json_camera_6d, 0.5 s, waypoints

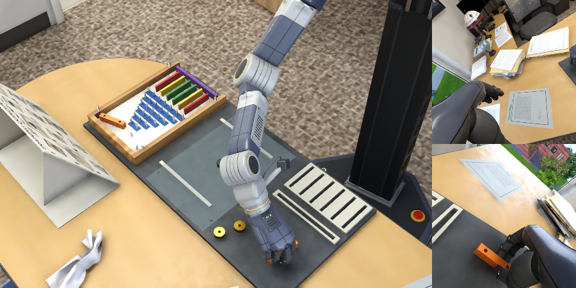R 144 248 1305, 6 67 74, 60 57 -56, 9, tips 15 34 124, 23 59 125, 6 58 125, -10 40 63, -21 39 57. L 528 10 989, 4 65 76, 58 -64 51, 96, tips 15 12 123, 21 -106 124, 4 -106 125, -13 -107 122, -28 -104 102. Base. Camera 1189, -4 -65 -76
{"right": {"position": [0.144, 0.248, 1.305], "rotation": [0.798, -0.477, 0.368, 0.599, 0.568, -0.565], "gripper": 0.009, "thumb": [0.015, 0.034, 0.124], "index": [0.023, 0.059, 0.125], "middle": [0.006, 0.058, 0.125], "ring": [-0.010, 0.040, 0.063], "little": [-0.021, 0.039, 0.057]}, "left": {"position": [0.528, 0.010, 0.989], "rotation": [-0.816, -0.418, 0.399, 0.576, -0.636, 0.513], "gripper": 0.096, "thumb": [0.015, 0.012, 0.123], "index": [0.021, -0.106, 0.124], "middle": [0.004, -0.106, 0.125], "ring": [-0.013, -0.107, 0.122], "little": [-0.028, -0.104, 0.102]}, "base": [0.000, 0.000, 0.000]}

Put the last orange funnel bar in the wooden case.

{"right": {"position": [0.136, 0.208, 1.268], "rotation": [0.801, -0.473, 0.367, 0.596, 0.569, -0.567], "gripper": 0.000, "thumb": [0.017, 0.047, 0.120], "index": [0.022, 0.053, 0.123], "middle": [0.006, 0.053, 0.123], "ring": [-0.010, 0.040, 0.058], "little": [-0.021, 0.039, 0.054]}, "left": {"position": [0.528, 0.010, 0.989], "rotation": [-0.816, -0.418, 0.399, 0.576, -0.637, 0.512], "gripper": 0.096, "thumb": [0.015, 0.012, 0.123], "index": [0.021, -0.106, 0.124], "middle": [0.004, -0.106, 0.125], "ring": [-0.013, -0.107, 0.122], "little": [-0.028, -0.104, 0.102]}, "base": [0.000, 0.000, 0.000]}
